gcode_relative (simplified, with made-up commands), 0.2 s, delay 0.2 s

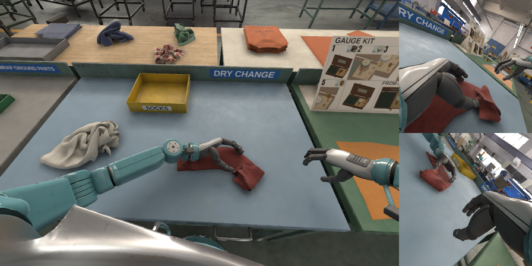R 432 -278 915, 13 16 -98, 58 79 21, 50, tips 15 14 125, 21 79 125, 4 80 125. L 423 -30 879, -26 -92 -28, -96 27 0, 65, tips 15 -7 125, 21 -86 126, 4 -86 125. Base. Head 15 53. Camera 126 19 1395, 58 16 -80, 26 -97 0

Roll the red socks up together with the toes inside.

T1 G91 G1 X-3.2 Y13.8 Z0.3
T2 G91 G1 X-0.8 Y5.8 Z7.5 A2.3 B-0.3 C2.4 S66.0
